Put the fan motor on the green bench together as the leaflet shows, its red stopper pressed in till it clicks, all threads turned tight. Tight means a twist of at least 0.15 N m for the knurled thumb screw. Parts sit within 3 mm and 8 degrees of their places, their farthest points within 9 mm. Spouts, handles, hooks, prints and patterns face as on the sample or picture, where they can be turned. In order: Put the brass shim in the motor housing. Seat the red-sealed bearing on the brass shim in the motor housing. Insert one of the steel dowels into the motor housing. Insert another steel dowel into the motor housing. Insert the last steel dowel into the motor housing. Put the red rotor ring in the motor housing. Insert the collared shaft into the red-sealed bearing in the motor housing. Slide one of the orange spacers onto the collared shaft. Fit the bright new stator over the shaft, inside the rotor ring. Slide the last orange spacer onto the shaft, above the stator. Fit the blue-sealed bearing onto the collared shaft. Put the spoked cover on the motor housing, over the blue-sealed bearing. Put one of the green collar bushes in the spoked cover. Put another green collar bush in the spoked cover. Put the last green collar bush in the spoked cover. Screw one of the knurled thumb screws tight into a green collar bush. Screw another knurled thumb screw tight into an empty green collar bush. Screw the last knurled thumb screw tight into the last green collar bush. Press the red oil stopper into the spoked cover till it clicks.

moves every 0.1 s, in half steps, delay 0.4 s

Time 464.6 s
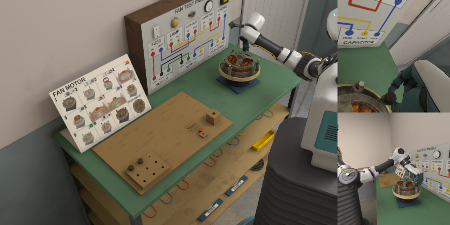C542 R590735633498600501512499599001t502536622i519559624m507545563r490542557l478541551e642716555

hold
Rt524528488i502477489
Rt511512497i500490496
Rt500499500i500501500
Rt500497500i500503500
Rt502496500i500505500
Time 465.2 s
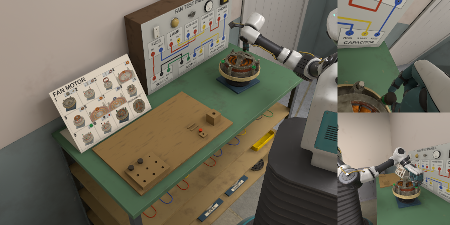C542 R590735633498600501512500599002t502535622i518559624m507545562r490543556l478542551e642716555

Rt508490502i499508501m500499504r500500503l500499503
Rt513490503i498508501m500498507r500499504
Rt515493502i498503500m500498507r500497504l501498506
R501498498500498500500t508499501i498500500m500500506r500499505l500499503
R501498498502468501500t503502500m500500505l500500503
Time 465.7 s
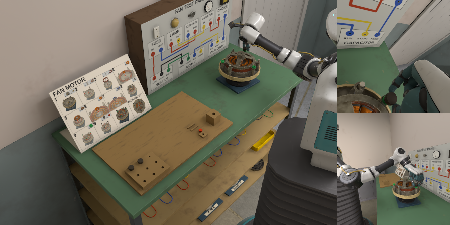C542 R589735633498600501512500599007t500532621i518563624m507545562r490543556l478542551e642716555

R503496499503432499500t499502500r500500504l500500502
R504494498503406499500r500500502
R502494497500400500500r500500502l501500501
R499492497502410501500t500501500l501500501
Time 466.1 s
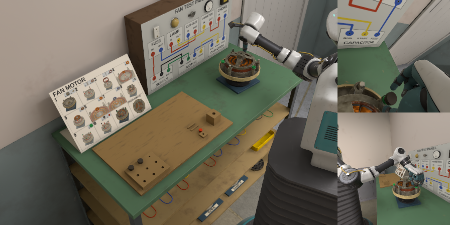C542 R589735633498600500512500599018t515523624i516569625m507543570r490540561l478540556e642716555

R497492498502424501500
R497494498502432501500l500499501
R498496499502432501500
R500494500502430501500
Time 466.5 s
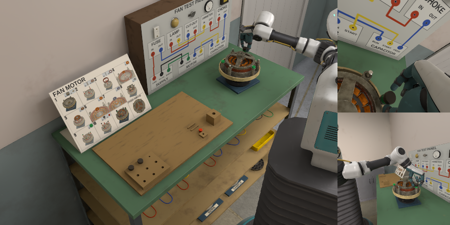C542 R590735633499600500457499590016t515525624i515568625m507543574r490541565l478540558e664698559

R499496497500434500500
R499496494500454500500
hold
R500496496503494499500
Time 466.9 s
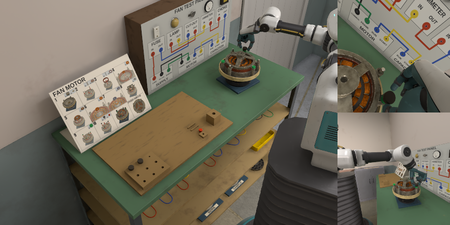C542 R589735633499600501422498563016t515525624i515568625m507543574r490541566l479539559e667688561

hold
hold
R502496497500502500500
hold
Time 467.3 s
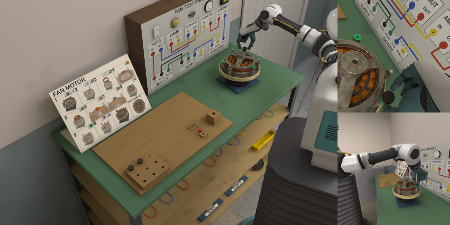C542 R589735633498600500404498529016t515525624i515568625m507543574r490541566l478539559e659694562

hold
hold
R504496493t500504500i500496500
R507496488
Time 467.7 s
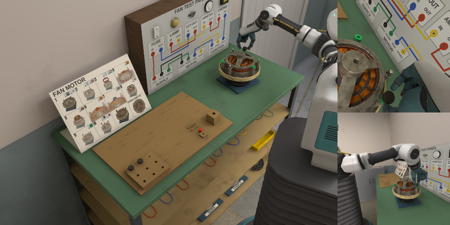C542 R589735633498600501404498528016t515525624i515568625m507543574r490541566l478539559e659695562

Rt500504500i500495500
R504494493500504500500t500504500i500495500
R502496497500524500500t500504500i500499500
R504496498500548500500t500504500
